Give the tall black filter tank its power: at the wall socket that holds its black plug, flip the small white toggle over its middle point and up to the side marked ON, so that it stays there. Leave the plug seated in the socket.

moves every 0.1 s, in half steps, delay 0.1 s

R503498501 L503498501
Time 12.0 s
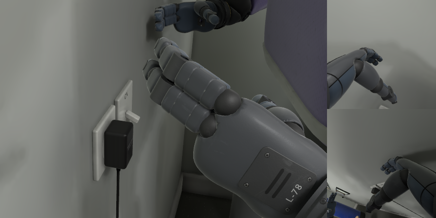C527 R514553445492498400401511508083t517489604i526592607m507592607e594538535 L512535330474498597587543524082t517511604i526408607m507408607e611523291

L505506509
L510520519500500496500
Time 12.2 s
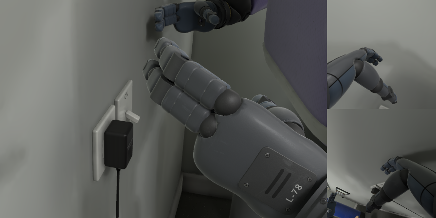C527 R514553445492498400401512508083t517489604i526592607m507592607e594538535 L512535331474498597587543524082t517511604i526408607m507408607e611523291

L515538535500500491500
L520554553499500489500
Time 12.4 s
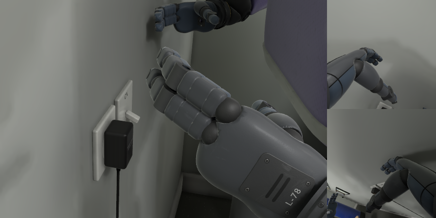C527 R514553445492498400401512508083t517489604i526592607m507592607e594538535 L514540334474498597588540524082t517511604i526408607m507408607e612525292

L522566565498502488500
L520568571498502488500
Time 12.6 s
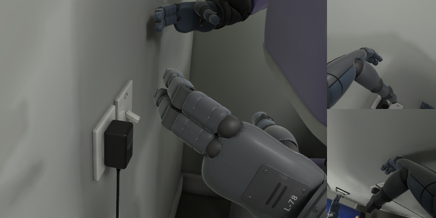C527 R514553445492498400401512508083t517489604i526592607m507592607e594538535 L516546340474500597590537524082t517511604i526408607m507408607e612526293

L517570573500500487500
L516570576499500485500
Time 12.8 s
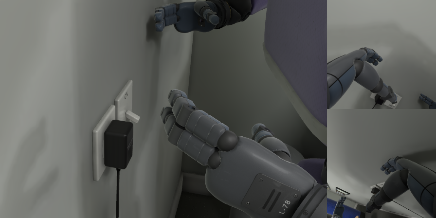C527 R514553445492498400401512508083t517489604i526592607m507592607e594538535 L517553348475501597592533523082t517511604i526408607m507408607e613530296

L512566577497502486500
L510564581497502486500
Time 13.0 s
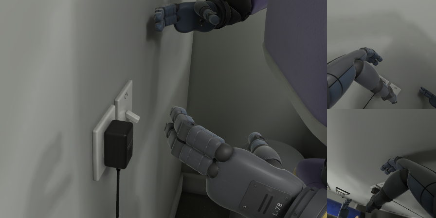C527 R514553445492498400401512508083t517489604i526592607m507592607e594538535 L519561356475503597593527523082t517511604i526408607m507408607e613534300

L505562581499500485500
L504560582499500485500
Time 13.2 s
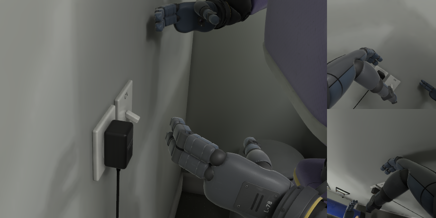C527 R514553445492498400401512508083t517489604i526592607m507592607e594538535 L520569365476505597595522522082t517511604i526408607m507408607e612539305

L499556587499500485500e489542556
L496554589498502488500e484542559
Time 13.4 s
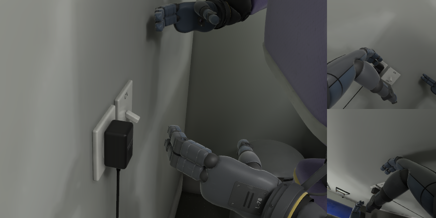C527 R514553445492498400401512508083t517489604i526592607m507592607e594538535 L519577377477507597596515522082t517511604i526408607m507408607e610546313

L493552588498502488500
L491550589499500485500
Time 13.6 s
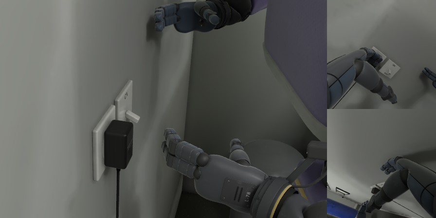C527 R514553445492498400401512508083t517489604i526592607m507592607e594538535 L519583387478508597597511521082t517511604i526408607m507408607e608550320

L488546586499500485500
L487540580498502488500
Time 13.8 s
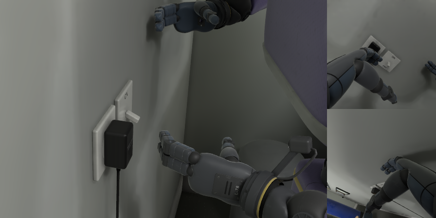C527 R514553445492498400401512508083t517489604i526592607m507592607e594538535 L518587394478509597597507521082t517511604i526408607m507408607e606552323

L487528564497500490500
L493518545498500492500
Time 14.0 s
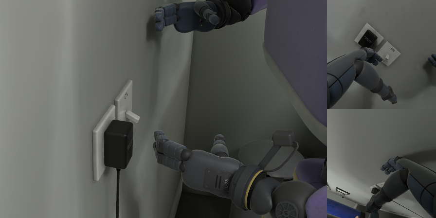C527 R514553445492498400401512508083t517489604i526592607m507592607e594538535 L515592404479512597598502521082t517511604i526408607m507408607e602556332

L497510524
hold
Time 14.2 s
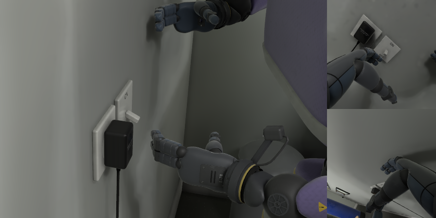C527 R514553445492498400401512508083t517489604i526592607m507592607e594538535 L515594407480512597598500521082t517511604i526408607m507408607e601557334

hold
hold
L502498499
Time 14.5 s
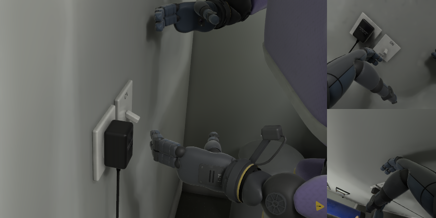C527 R514553445492498400401512508083t517489604i526592607m507592607e594538535 L515594407480512597598500521082t517511604i526408607m507408607e600557334

hold
L504496498
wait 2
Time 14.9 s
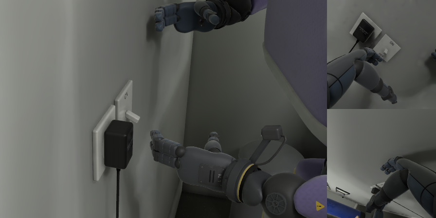C527 R514553445492498400401512508083t517489604i526592607m507592607e594538535 L515594407480512597598500521082t517511604i526408607m507408607e601557334

L500498500
L491500505
